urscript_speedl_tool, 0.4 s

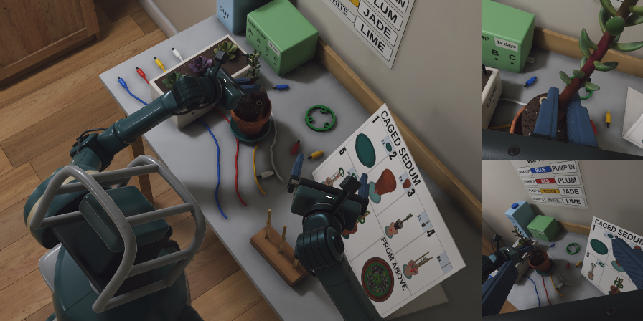R 192 1127 623, 20 40 89, 96 11 -26, 110. L 65 1431 1031, 73 50 47, 57 -8 -82, 11. Base. Camera 1623, 2 87 50, 100 -2 0

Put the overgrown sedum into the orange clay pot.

speedl(in_tool([0.000, 0.000, 0.000, 0.00, 0.00, 0.00]), a=5) # right
rq_move(0) # right
speedl(in_tool([-0.086, -0.009, 0.050, 0.00, -0.02, -0.01]), a=5) # left
rq_move(255) # left
set_base([0.000, 0.000, 0.000])
